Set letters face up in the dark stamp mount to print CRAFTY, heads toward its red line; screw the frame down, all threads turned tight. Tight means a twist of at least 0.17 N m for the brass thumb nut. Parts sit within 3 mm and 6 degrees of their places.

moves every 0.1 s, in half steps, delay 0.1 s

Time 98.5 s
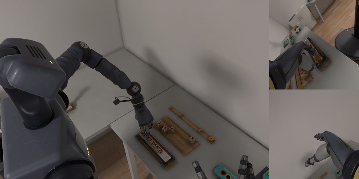C543 R539644332509496600598480491096t515488623i521606624m504606625r487607622l472604602e457700252 L484751446502600495456505589030t515476624i524430625m507430625r490460565l478461558e422653489

L499500496500428500500l500500502
L499498496500448500500l500500501
L502498498500462498500
L500500500500468498500e520482498
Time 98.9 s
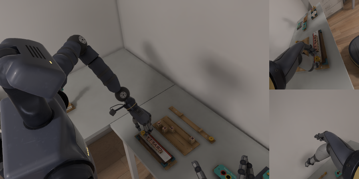C543 R540644331509496600598480491096t515488623i521606624m504606625r487607622l472604602e457700253 L484751446504600497419505559030t515476624i524430625m507430625r490460566l478461560e420645490

L498500500500468500500e506496499
L496500501500468500500
L498500500500468500500e500502500
L502500498500448500500e490520500
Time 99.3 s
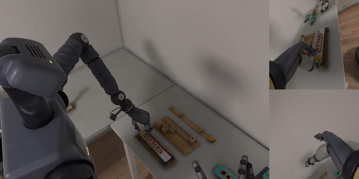C543 R539644332509496600598480491096t515488623i521606624m504606625r487607622l472604602e457700253 L484751446505600498408506538030t515476624i524430625m507430625r490460566l478461560e423642490

L504500497500416500500e471556498
L498506498500394500500e470586492
L494514499500388502500e492600481
L498512500500386500500
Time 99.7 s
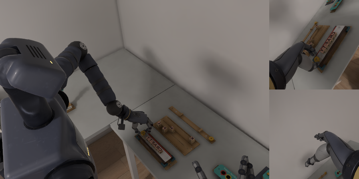C543 R540644331509496600598480491096t515488623i521606624m504606625r487607622l472604602e457700252 L484752446505600501403505476030t515476624i524430625m507430625r490460566l478461560e418652489

L502506498500386500500
L505502497502386500500e570574455
L505500497502386500500
L504500497502394500500e564552454
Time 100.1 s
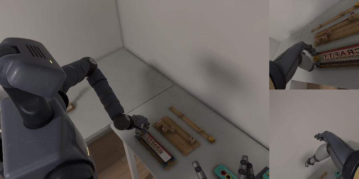C543 R540644331509497600598480491096t515488623i521606624m504606625r487607622l472604602e457700253 L484753445502600504453505412030t515476624i524430625m507430625r490460566l478461560e427670482

L502500498502408500500
L506498499502434498500
L504500497500466500500
L502502500500488500500
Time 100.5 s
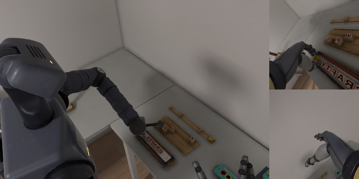C543 R540644331509496600598480491096t515488623i521606624m504606625r487607622l472604602e457700252 L484753445499600505510505401030t515476624i524430625m507430625r490460566l478461560e436680473

hold
hold
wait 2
Lt500497500i500504500m500505500
hold
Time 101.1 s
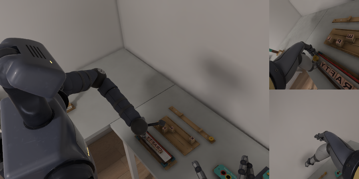C543 R540644331509496600598480491096t515488623i521606624m504606625r487607622l472604602e457700252 L484754445499600505512505401030t515476624i524430625m507431625r490460566l478461560e437681473

Lt500497500i500504500m500505500
Lt500497501i500504500m500505500
Li500504501m500501500
Lt499497500i500504500
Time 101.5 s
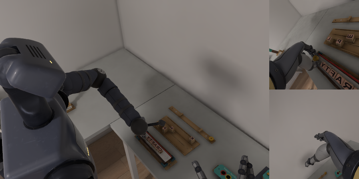C543 R540644332509496600598480491096t515488623i521606624m504606625r487607622l472604602e457700252 L484754445499600505512505401021t516472624i524436625m507436626r490460566l478461560e437681473

Lt499495500i500506500
Lt500494499i500501499
Lt500496499i500503499m499503499
Lt501492498i499505498m499506498r500500498l501499498
Lt501489497i499508498m500508497r500500497
Lt501491497i499507498m500506498l501500497
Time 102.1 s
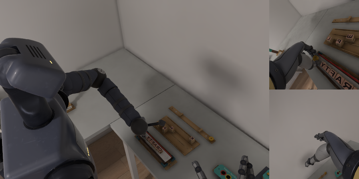C543 R540644331509496600598480491096t515488623i521606624m504606625r487607622l472604602e457700252 L484754445499600505512505401017t515470625i524438626m506436626r490460565l479461558e437681473

L500500500500506500500t501493498i499505499m500504499r500500497l501500498e503492504
L498500498500528500500r500500497l500500498e497482513
L498498500500556500500m500504498l500500498
L498498500500584500500r500500497l500500498
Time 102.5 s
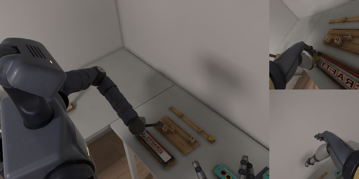C543 R540644331509496600598480491096t515488623i521606624m504606625r487607622l472604602e457700252 L484754445500600505498505400017t516469624i524438626m506437626r490460562l479460556e437679474

L498498502500600500500e456444544
L496498501500606498500t499491497i499506498r500499497l500499498
L498498502500608498500t499490497m500504499l500499498e438432544
L498498502500608500500t499489497i499507498m500505499r500499498
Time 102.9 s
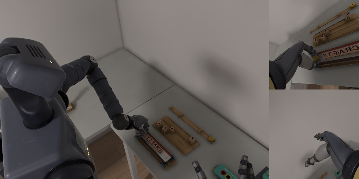C543 R540644332509496600598480491096t515488623i521606624m504606625r487607622l472604602e457700252 L484754445504600504432505427017t517470624i524438626m506437625r490459559l478460553e428668482

L498498502500608500500m500505498r500499498l500499498
L501498504500608500500
L501498504500608500500r500499499l500499499e458456513
L503498504498608498500
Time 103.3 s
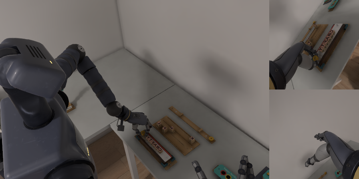C543 R539644332509496600598480491096t515488623i521606624m504606625r487607622l472604602e457700252 L484754445505600501400505499016t516470624i524439626m506437625r490458556l478459551e415656489

L504498501498606498500
L507498503498606498500
L507498503500608500500e587466488
Re501504504 L507498503500608500500e567496486
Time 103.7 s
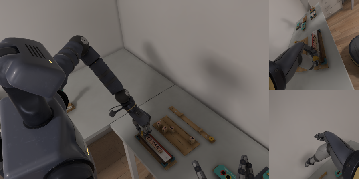C543 R539644332509497600598480491096t515488623i521606624m504606625r487607622l472604602e457700253 L484754446505600496429506571016t516470624i524439626m506437625r490458556l478458551e422645490

L504498501500606502500e550528483
L504498501500606502500e549546479
L506500501502606502500
L506500499502608500500e573534466
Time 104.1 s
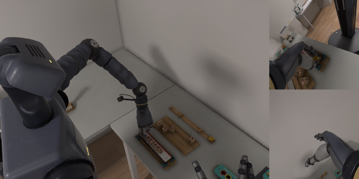C543 R539644332509497600598480491096t515488623i521606624m504606625r487607622l472604602e457700253 L484754446500600495501505600016t516470624i524439626m506437625r490458556l478458551e434649486

L507498496500608500500
L505500497500606502500
L505498495500606502500
L505498495500608500500e562508454
